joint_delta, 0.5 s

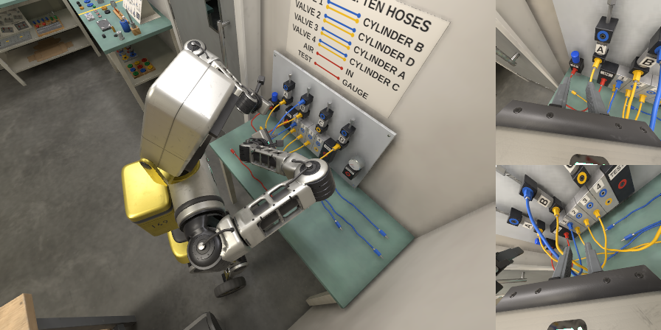R joints 103 -6 -115 112 29 -71 -29, 405 149 226, 74 42 -53, 10 -85 -52, 25. L joints 111 60 -114 136 48 -104 -83, 422 318 286, 57 54 -62, 50 -83 -27, 31. Torso joints 467. Base. Camera 110 -379 986, 16 51 -84, 93 -37 -5

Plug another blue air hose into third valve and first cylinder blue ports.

R468406526568648203631506 L546356489513711387767500 T498 B500500500
